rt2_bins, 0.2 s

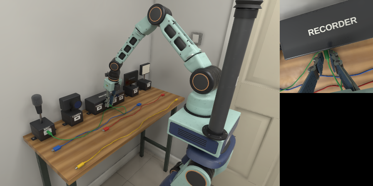R 594 44 59, 23 0 -97, 1 -100 1, 21. Base. Camera -203 752 622, 56 -72 -42, -77 -63 4

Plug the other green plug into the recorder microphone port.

0 128 128 128 128 128 128 206 128 128 128
